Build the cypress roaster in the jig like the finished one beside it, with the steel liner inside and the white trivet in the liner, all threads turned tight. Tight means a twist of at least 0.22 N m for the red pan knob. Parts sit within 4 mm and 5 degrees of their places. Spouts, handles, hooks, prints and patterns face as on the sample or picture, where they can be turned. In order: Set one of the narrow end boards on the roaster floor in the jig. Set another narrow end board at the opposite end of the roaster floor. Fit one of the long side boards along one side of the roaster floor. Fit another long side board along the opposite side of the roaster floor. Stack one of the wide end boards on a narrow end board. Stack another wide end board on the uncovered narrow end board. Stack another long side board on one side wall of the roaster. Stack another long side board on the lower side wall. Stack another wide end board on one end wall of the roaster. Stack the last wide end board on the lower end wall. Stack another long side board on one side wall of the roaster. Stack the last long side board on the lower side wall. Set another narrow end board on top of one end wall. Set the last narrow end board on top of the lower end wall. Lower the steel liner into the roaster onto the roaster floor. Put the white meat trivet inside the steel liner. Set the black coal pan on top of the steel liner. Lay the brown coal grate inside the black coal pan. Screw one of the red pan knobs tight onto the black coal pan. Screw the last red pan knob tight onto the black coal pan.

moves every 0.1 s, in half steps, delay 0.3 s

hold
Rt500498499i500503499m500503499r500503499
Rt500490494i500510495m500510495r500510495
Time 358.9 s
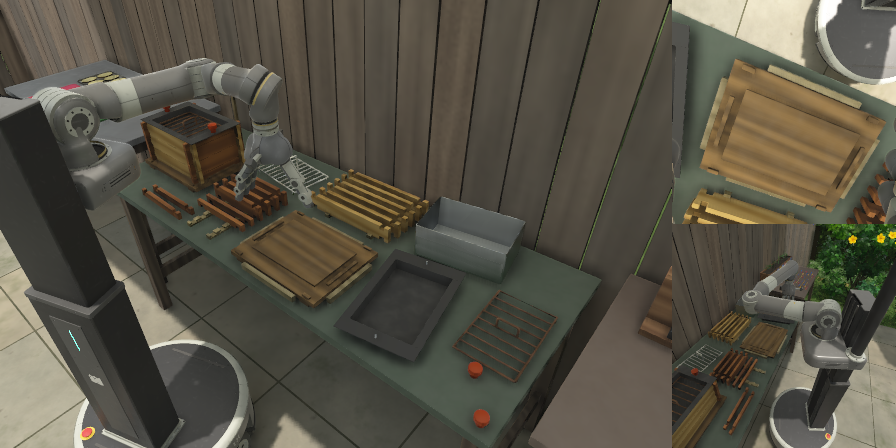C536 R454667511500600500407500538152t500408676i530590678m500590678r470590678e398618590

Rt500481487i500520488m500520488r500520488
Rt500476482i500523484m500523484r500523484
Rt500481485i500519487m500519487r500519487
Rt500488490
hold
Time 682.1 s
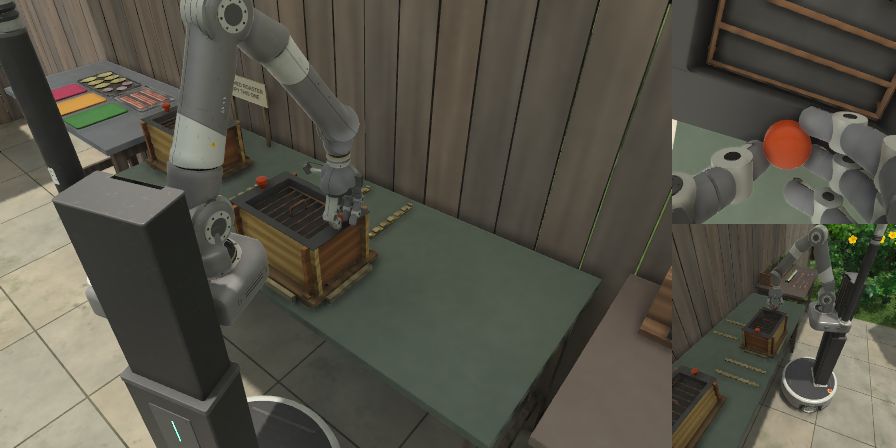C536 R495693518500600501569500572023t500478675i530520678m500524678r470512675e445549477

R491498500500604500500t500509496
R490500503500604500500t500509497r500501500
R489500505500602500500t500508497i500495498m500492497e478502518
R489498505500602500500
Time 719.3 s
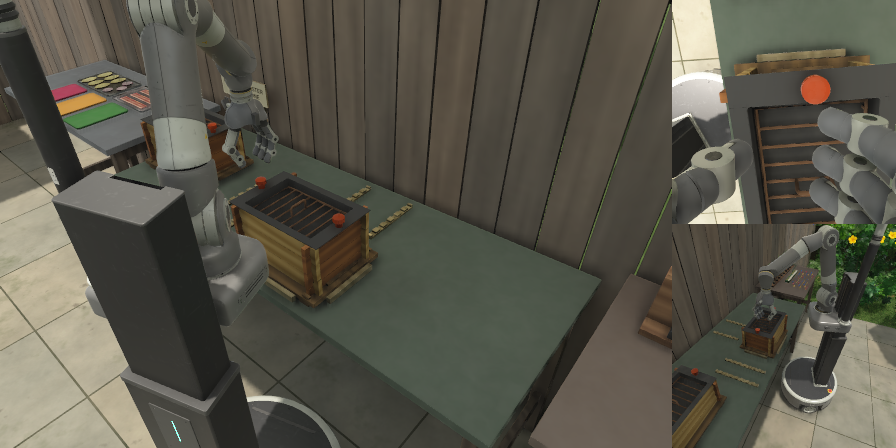C536 R431663559500600501575499566045t500464675i530533678m500533678r470533678e423545471

hold
hold
R500500500
hold
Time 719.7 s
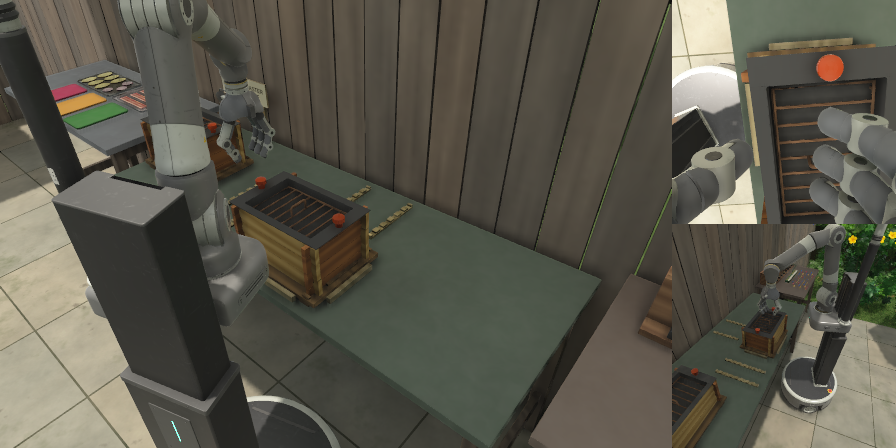C536 R431658554500600500575500566045t500464675i530533678m500533678r470533678e424544466

hold
hold
hold
hold
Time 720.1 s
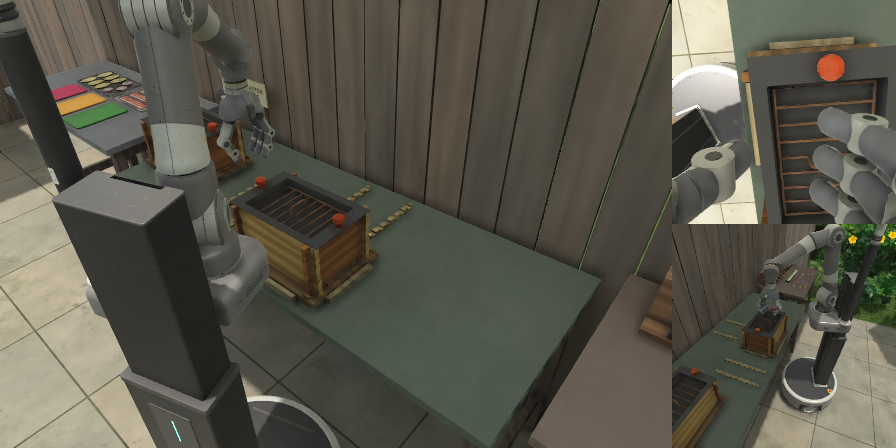C536 R431658554500600500575500566045t500464675i530533678m500533678r470533678e424544467

hold
hold
hold
hold
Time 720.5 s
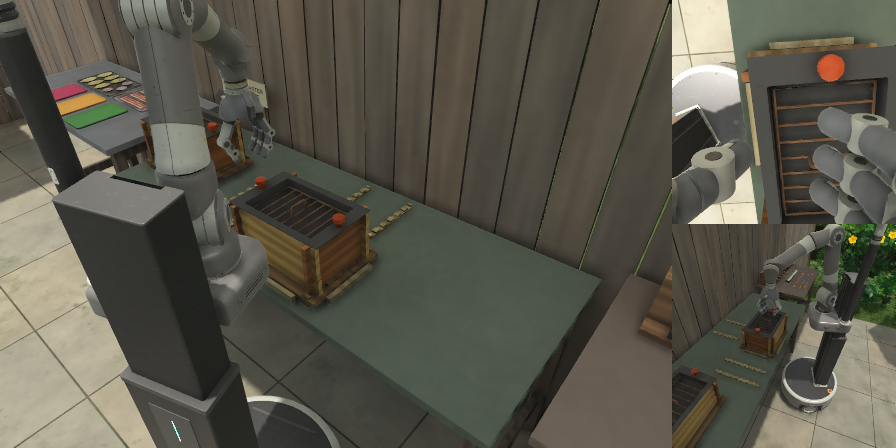C536 R431658554500600500575500566045t500464675i530533678m500533678r470533678e424544467

hold
hold
hold
hold
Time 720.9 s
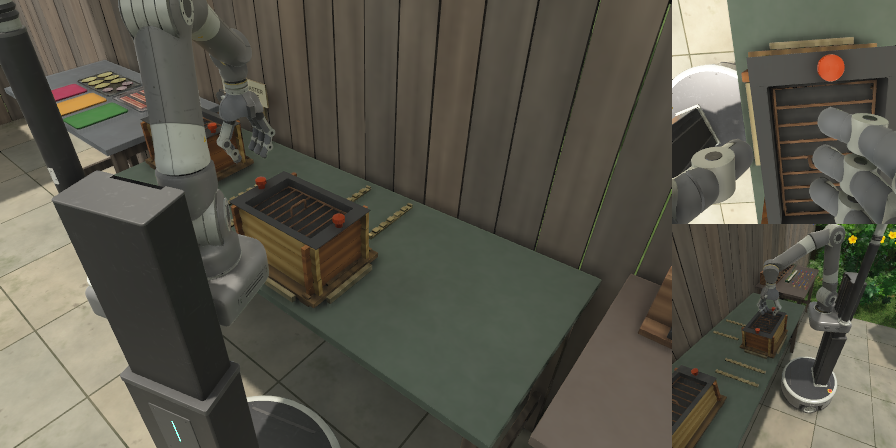C536 R431658554500600500575500566045t500464675i530533678m500533678r470533678e424544467

done
